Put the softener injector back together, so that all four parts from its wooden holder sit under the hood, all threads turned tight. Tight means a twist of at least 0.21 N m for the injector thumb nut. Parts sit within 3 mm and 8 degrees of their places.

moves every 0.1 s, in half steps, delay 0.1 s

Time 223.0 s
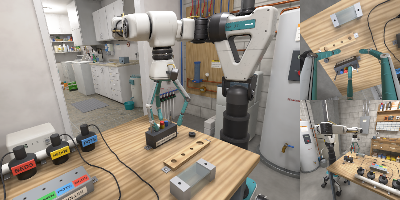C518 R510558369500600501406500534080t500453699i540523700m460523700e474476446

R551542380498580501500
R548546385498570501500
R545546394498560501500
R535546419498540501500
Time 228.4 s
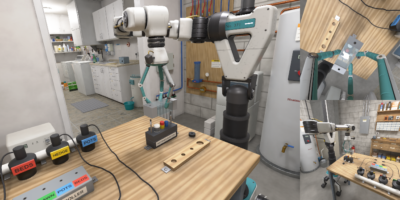C518 R504549399498600500435499576050t500459699i522516698m477515698e469471479

hold
Ri499493499m501494499
Ri498493499m502493499
R503508500
R501520502i497492499
R501524502
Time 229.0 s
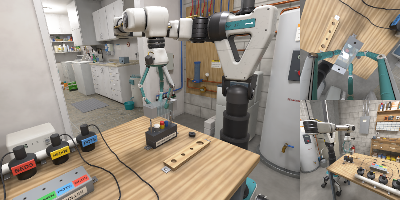C518 R504550399498600500435498576051t500460699i523516698m477516698e469472479

R501522502
R503514500
hold
hold
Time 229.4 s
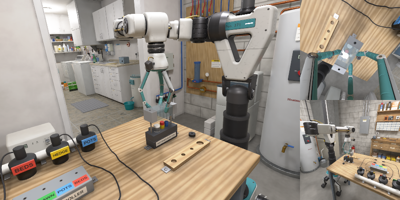C518 R503553399498600500435498576051t500459699i522516698m477516698e469474479

Ri499492498m501493499
hold
hold
R503512500t500514498i496491499m503491499e499502508
